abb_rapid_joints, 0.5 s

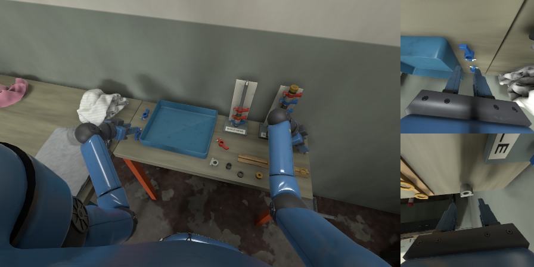R joints -6 27 73 -45 -95 80, 620 -313 64, 11 -70 -71, 99 17 0, 50. L joints 42 7 104 36 -83 -52, 523 437 67, 69 -18 -71, 25 97 0, 31. Torso joints 601. Base. Camera 100 17 756, 56 13 -82, 23 -97 0
T_ROB_R: MoveAbsJ [-6.5,27.2,73.3,-45.3,-95.5,80.2], vmax, fine, tool0;
T_ROB_R: g_MoveTo 49.6;
T_ROB_L: MoveAbsJ [41.9,6.8,103.5,36.4,-82.9,-51.7], vmax, fine, tool0;
T_ROB_L: g_MoveTo 30.9;
Set_torso [601.5];
Set_base [0.0,0.0,0.0];

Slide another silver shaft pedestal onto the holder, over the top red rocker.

T_ROB_R: MoveAbsJ [-5.2,27.5,68.9,-45.0,-91.9,82.5], vmax, fine, tool0;
T_ROB_L: MoveAbsJ [40.6,7.0,99.1,36.2,-78.8,-53.2], vmax, fine, tool0;
Set_base [0.1,0.0,0.0];
